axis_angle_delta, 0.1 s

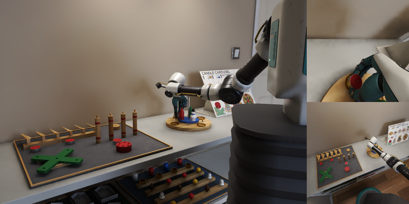R 424 -675 863, 0 1 -100, 1 -100 -1, 31, tips 15 23 124, 23 68 125, 6 69 125, -10 42 56, -22 42 51. Base. Camera 192 657 1205, 26 -94 -20, -96 -27 0

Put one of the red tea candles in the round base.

position: 0.0 0.0 -0.3; gripper: 1.6; thumb: 0.1 1.1 -0.2; index: -0.1 -0.5 -0.1; middle: 0.0 -0.6 -0.2; ring: 0.0 0.0 0.0; little: 0.0 0.0 0.0
base: 0.0 0.0 0.0
